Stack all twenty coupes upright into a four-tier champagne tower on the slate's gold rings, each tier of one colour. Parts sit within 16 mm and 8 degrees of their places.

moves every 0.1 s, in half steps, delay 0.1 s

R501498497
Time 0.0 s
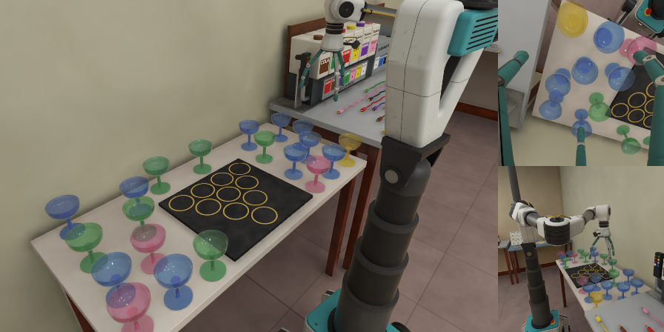C533 R574613560500600500422500437175t500404700i583548700m417548700e662554539

R501496497
Re504504500
hold
Re501514502
Re501518502
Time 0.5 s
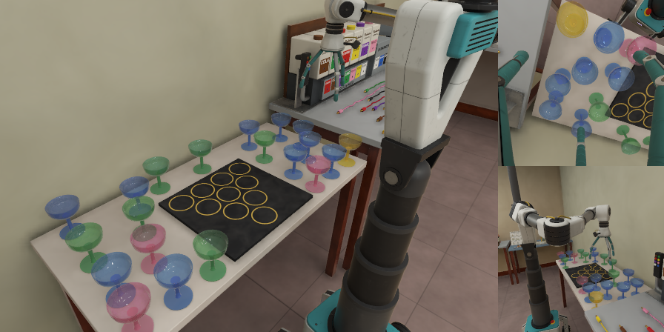C533 R574613560500600500422500437175t500404700i583548700m417548700e662555539

R500496496e499524503
Re500526504
Re499530506
Re497534507
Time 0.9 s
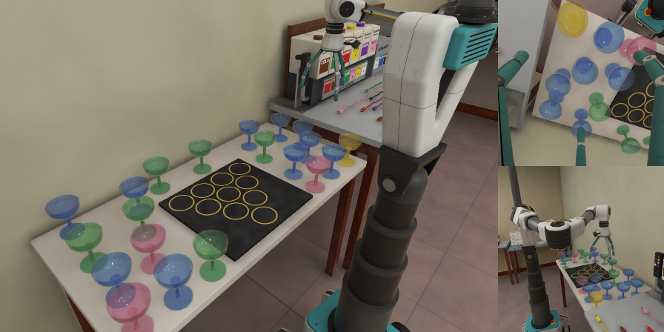C533 R574613560500600500422500437175t500404700i583548700m417548700e661558539

Re497536507
Re495536508
Re495536508
Re494536509
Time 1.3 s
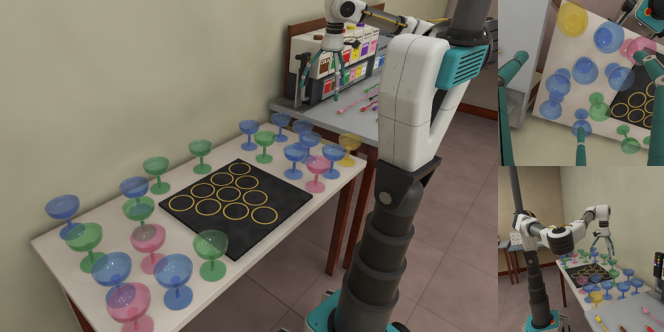C533 R574613560500600500422500437175t500404700i583548700m417548700e660564541

Re494536509
Re494534509
Re494530506
R498498497e494528506
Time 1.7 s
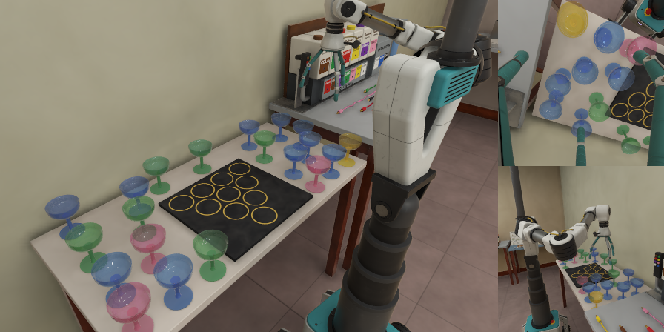C533 R574613560500600500422500437175t500404700i583548700m417548700e658570543

Re496524505
R500502496e499522506
Re498516504
hold
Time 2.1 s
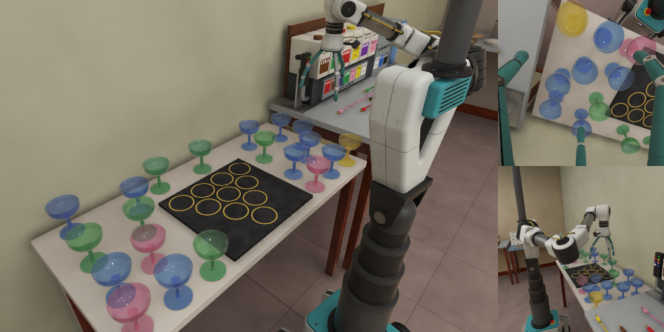C533 R573613560500600500422500437175t500404700i583548700m417548700e657575544

hold
hold
hold
hold
B501504505
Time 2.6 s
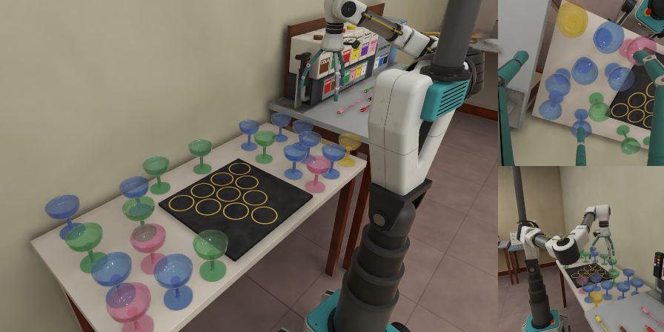C533 R574613560500600500422500437175t500404700i583548700m417548700e657576544

B504513515
B507524527
R488496493 B509535540
B511545551
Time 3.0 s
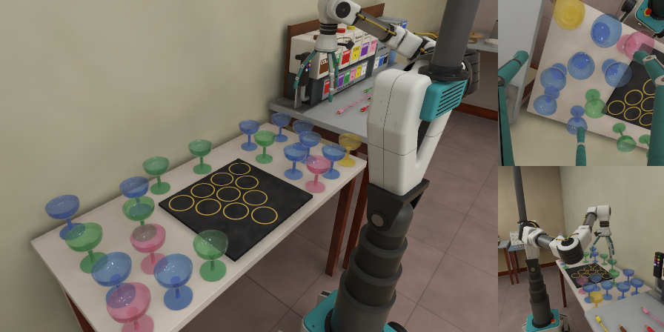C533 R565614558499600499425499434175t500404700i583548700m417548700e646576545

B513553560
B515559568
B515563574
B516565577
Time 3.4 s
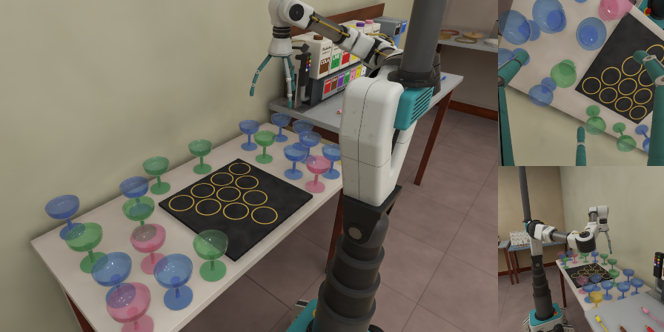C533 R520613540500600500437500422175t500404700i583548700m417548700e603576542

B515566578
B515565576
B515562573
B514558568
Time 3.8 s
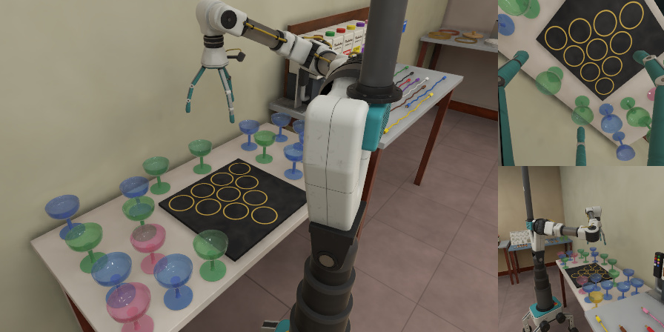C533 R468613507500600500456500410175t500404700i583548700m417548700e550576528

B513552561
B511544551
B509534540
B506523528
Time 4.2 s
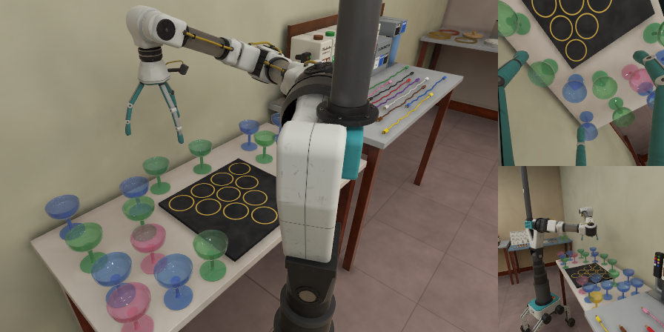C533 R433613472501600500473500404175t500404700i583548700m417548700e511576508

B503512515
hold
hold
hold
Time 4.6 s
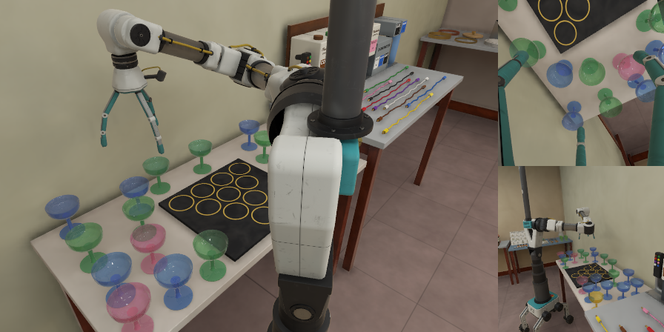C533 R424613461500600500478500402175t500404700i583548700m417548700e500576501

hold
hold
hold
hold
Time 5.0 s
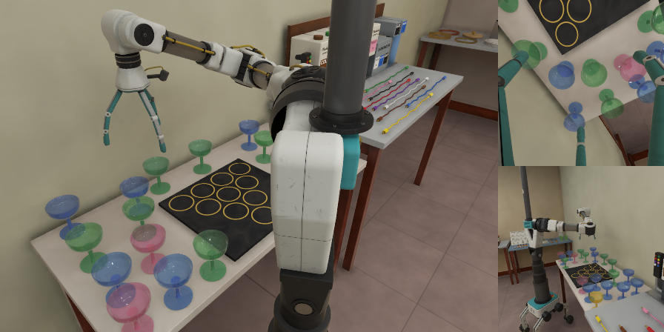C533 R425614463500600500478500402175t500404700i583548700m417548700e500576502

hold
hold
hold
R495512503t500505500i495497500m505497500e509496504
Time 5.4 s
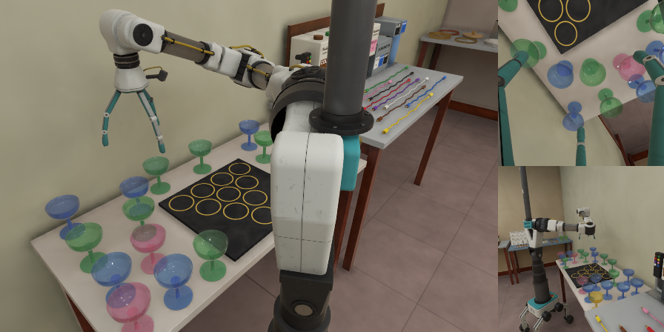C533 R425613462500600500478500402175t500404700i583548700m417548700e500576501

R488528508t500511500i491495500m509495500e513490506
R476552515500498500500t500512500i490494500m510494500e510486505
R467570523501496502500t500511500i490495500m510495500e509498504
R459588529501494502500t500511500i490495500m510495500e502514499
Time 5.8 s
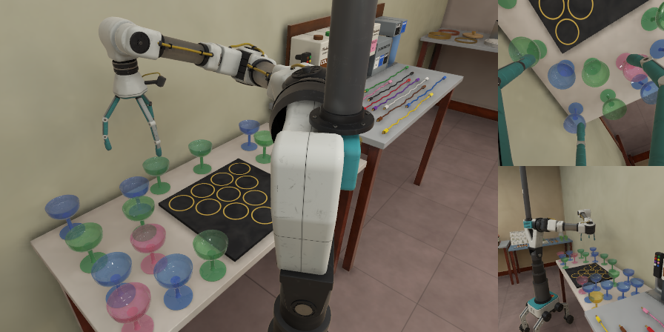C533 R422619464500600500479500402156t500416700i573542700m427542700e501574502

R457596532501494502500t500511500i491495500m509495500
R455600533501494502500t500511500i491494500m509494500
R457600532501494502500t500511500i491494500m509494500
R459594529t500502500i498499500m502499500
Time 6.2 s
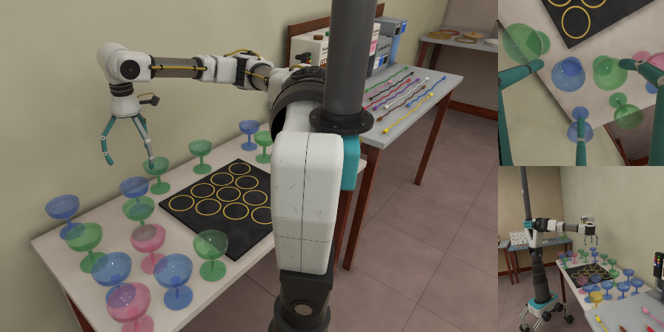C533 R414636470500600500482500402128t500430700i561535700m439535700e500578501

R466584524501496502500t500506500i493496500m507496500
R473568517t500503500i497499500m503499500
R481552512t500503500i496498500m504498500
R492530505t500506500i493496500m507496500
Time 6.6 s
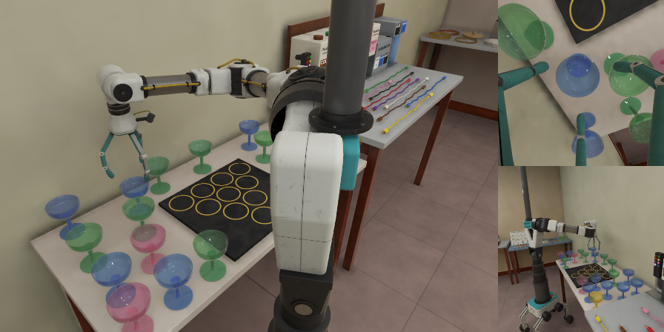C533 R408651474500600500485500401114t500436700i555532700m445532700e497584499

Rt500501500i500499500m500499500
Rt500499500i501500500m499500500
Rt500497500
R501496497
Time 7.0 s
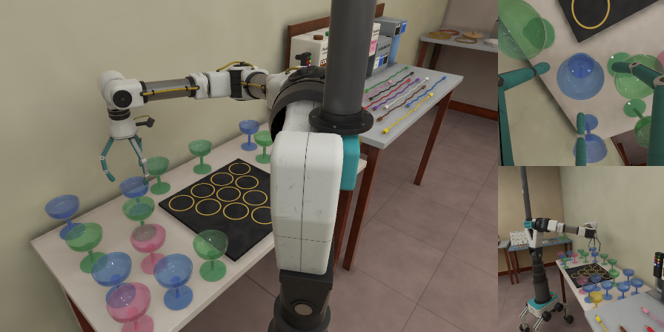C533 R407654475500600500485500401112t500437700i554531700m446531700e496585498

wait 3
R501494494
hold
R501494494
hold
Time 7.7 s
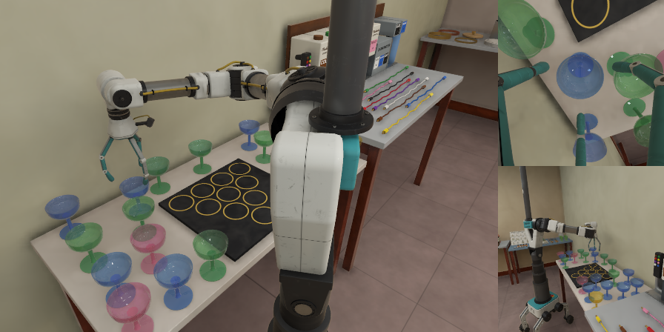C533 R407654475500600500485500401113t500437700i554531700m446531700e496585498

hold
R501508497
R501520497
R502534499
R500540500
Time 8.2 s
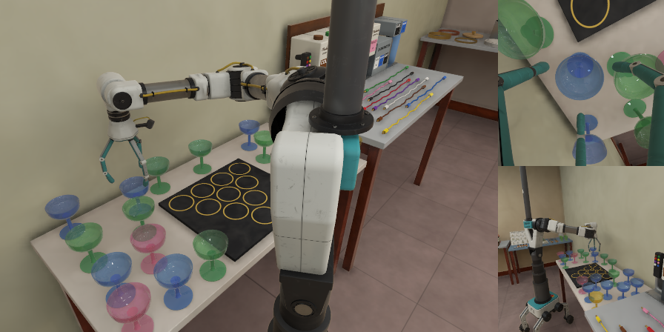C533 R407656474500600500485500401113t500437700i554531700m446531700e496586498

R502542499
R502536499
R501522497
hold
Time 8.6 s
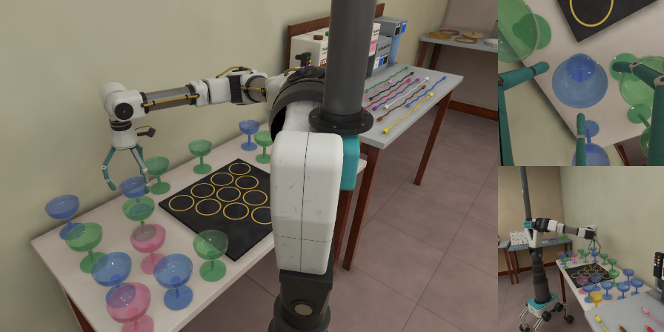C533 R407663475500600500485500401113t500437700i554531700m446531700e496589497

hold
hold
R503500498t500502500i498499500m502499500
Rt500508500i493496500m507496500
R502502499t500511500i490495500m510495500
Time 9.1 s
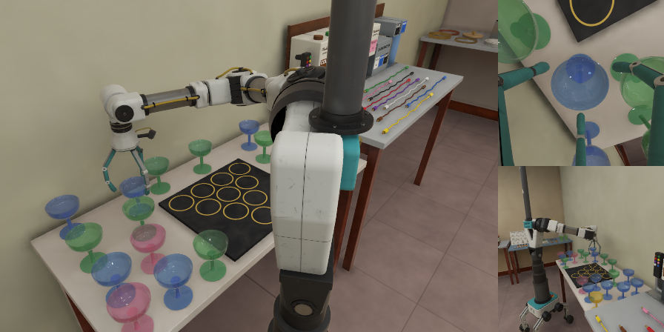C533 R407664475500600500485500401111t500438700i553531700m447531700e496589497

R501500497t500511500i490495500m510495500
Rt500511500i490495500m510495500
R502494496t500503499i496497499m505497499
R504476500t500504499i495497499m506496499
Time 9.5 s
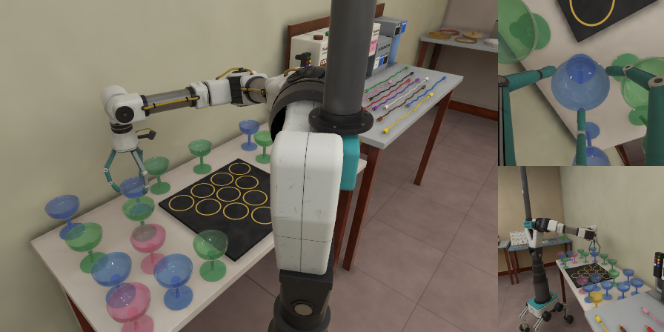C533 R407664475500600500485500401088t500450700i543525700m456526700e497590497

R511460502
R533450510m505496500e529472519
R561456518e556468528
R591464532e587464537
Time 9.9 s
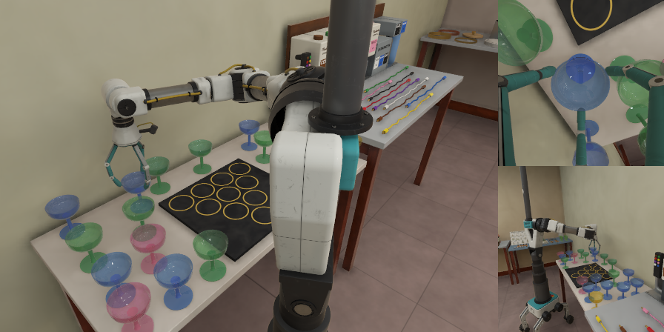C533 R410659476500600500485500401087t500450699i543525699m457526700e498587498

R612472542500502500500e609462537
R623480552e624458535
R625484555499502498500e627450528
R621486560499502498500e626446519
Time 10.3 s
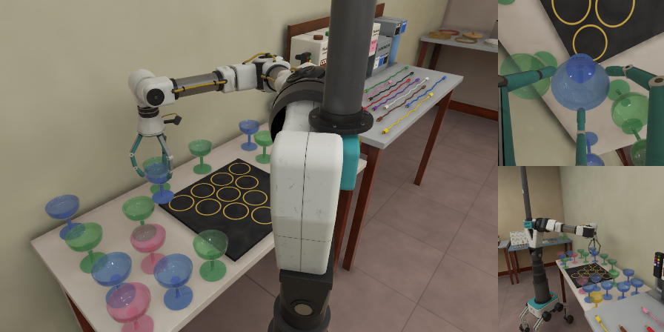C533 R429655484499600500484500401087t500450699i543525699m457525700e516581505

R619490564e623440512
R616490571500504500500
R615490574
R611490578501504497500
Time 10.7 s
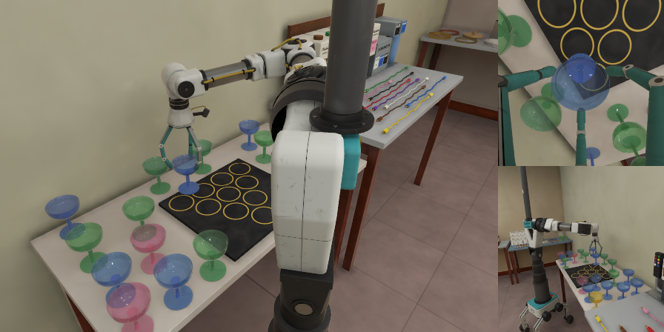C533 R449654496499600500482500402087t500450699i543525699m457525700e538570507

R609490582
R604490588501504497500
R601492592
R598492594e572458475
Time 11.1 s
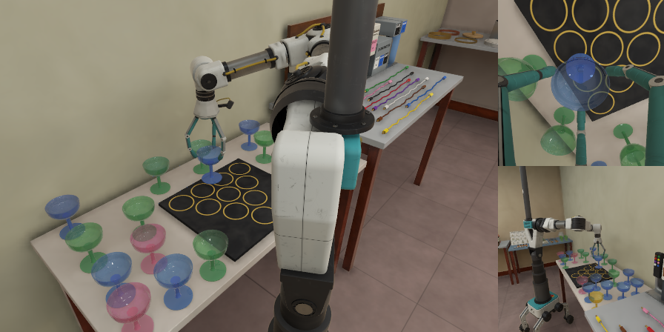C533 R468653510500600500480500402087t500450699i543525699m457525700e555559505

R594494596500502500500m505495499
R587496596
R580500592
R562506575503502501500
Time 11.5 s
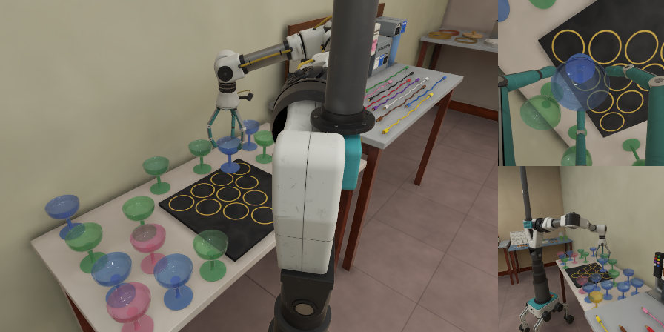C533 R484653527500600499479499402087t500449699i542525699m456525699e567552501

R544510555
R527508531
hold
hold
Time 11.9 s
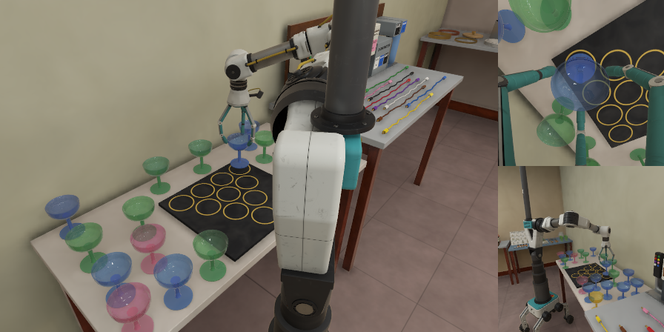C533 R491655537500600500478500402087t500449699i542525699m456525699e570550499

hold
hold
R501508497
R502520499
R502530499
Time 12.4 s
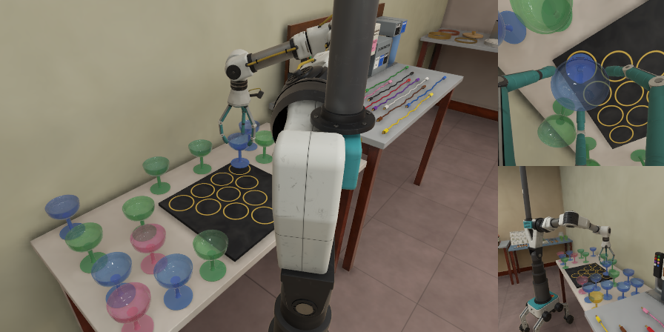C533 R491655537500600501478501402087t500449699i542525699m456525699e570549499

R502528499
R501518497
R501506497500500500500
hold
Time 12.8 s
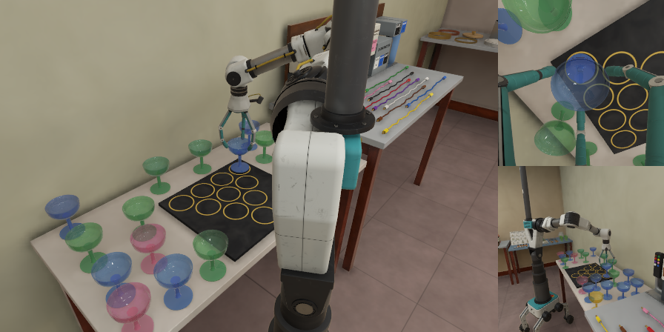C533 R491660537500600500479500402087t500449699i542525699m456525699e568551500

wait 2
R502496496t500502500i498499500m503498500
R502498496t500501500i500500501m500500501
Rt500499500i501501500m499500500
R502496499t500498500i501501500m499501500
R501494497t500497500i502501499m498501499
R501490497t500497500i503501500m497501500
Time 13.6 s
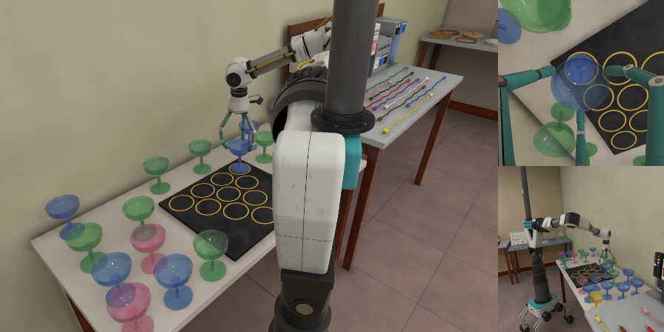C533 R491661537500600500479500402090t500448699i543525700m455525700e568551500

R500476496t500497500i504502500m497502500
R499462491
R489452471
R476454447500498500500i501501500
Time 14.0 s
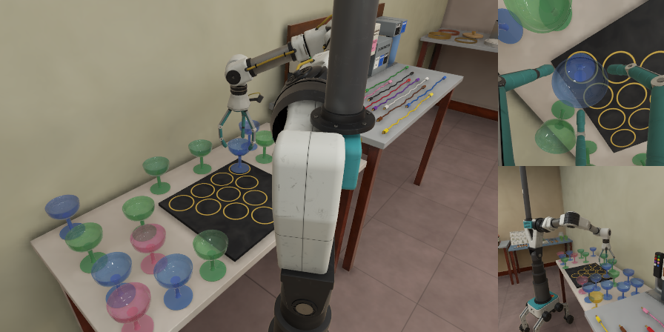C533 R491658537500600500478500402097t500445699i547527699m452527700e569550499

R461462416
R450472395500496500500e492512505
R443482380500494500500e485518510
R439488375498494501500e474526514
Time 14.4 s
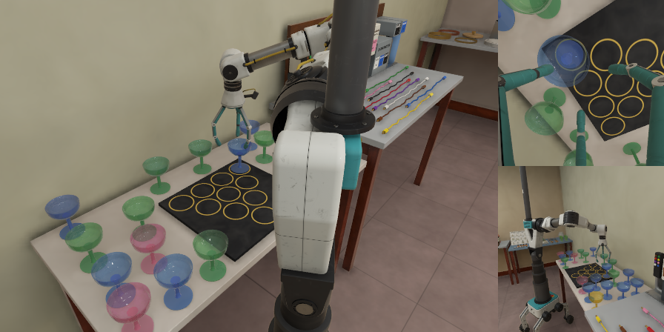C533 R487652528500600501479501402098t500444699i548528699m452528700e569549499

R439494375498494501500
R441496377498494501500
R439498378500492500500
R441500377500492500500
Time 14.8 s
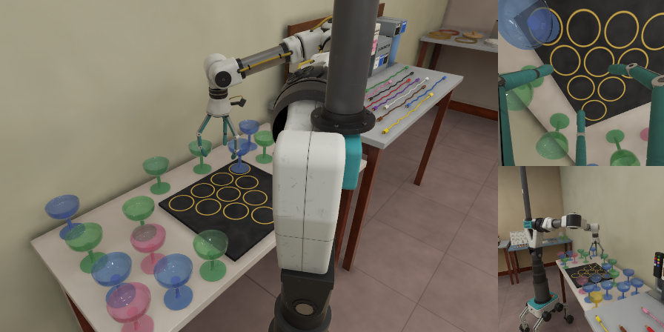C533 R475651504500600501483501401098t500444699i548528699m452528700e564554502

R439500375500492500500
R439500375498492501500
R439500375498492501500
R441500377498492501500
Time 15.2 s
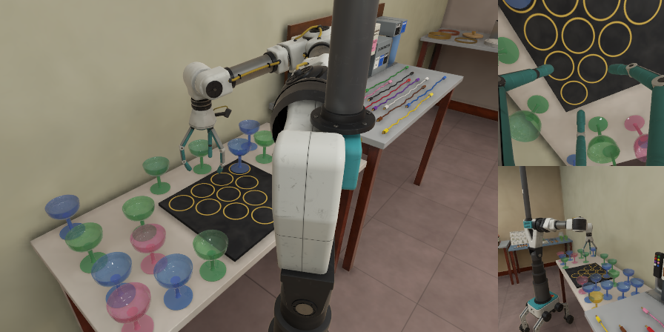C533 R464651483500600501488501401098t500444699i548528699m452528700e551562506

R441500377500492500500
R442498376500492500500
R441500377500492500500e379564489
R441500377500492500500
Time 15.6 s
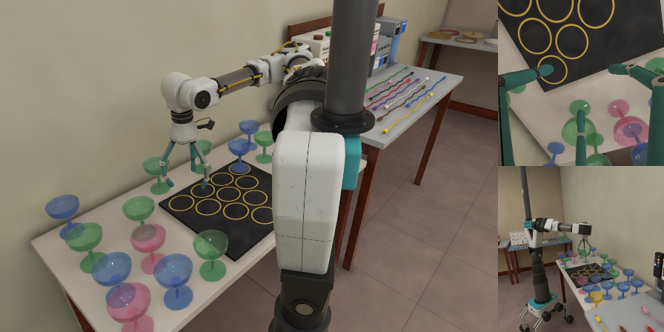C533 R453651462500600501493501400098t500444699i548528699m452528700e532574507

R439498375500492500500
R439498375498492501500
R439498375498494501500
R441500377500494500500
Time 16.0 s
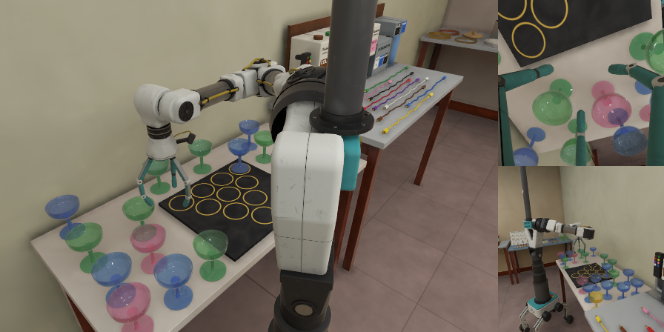C533 R442652441500600501498501400098t500444699i548528699m452528700e509585502

R442500376500494500500
R441500377500494500500e384528429
R441500377498494501500e391524422
R442502376498494501500e394504423
